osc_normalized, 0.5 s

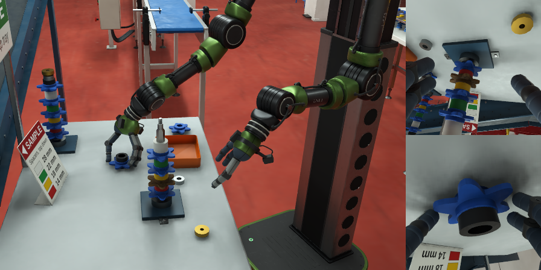R 698 -171 23, 39 41 -82, -59 80 12, 78, tips 0 -47 146, 12 50 147, -12 45 147. L 555 226 163, 36 -44 -82, 65 75 -12, 83, tips 0 51 145, 12 -50 147, -12 -49 147. Base. Camera 1108 1103 809, -44 -77 -46, -88 48 3

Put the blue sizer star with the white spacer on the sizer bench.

[0.002, -0.002, 0.087, 0.000, 0.000, 0.000, -0.34, 0.000, 0.000, 0.000, 0.000, -0.008, -0.005, 0.000, 0.006, 0.002, 0.000, 0.000, 0.000, 0.000, 0.000, 0.000, -0.32, 0.000, 0.000, 0.000, 0.000, 0.000, 0.000, 0.000, 0.000, 0.000, 0.000, 0.000, 0.000]
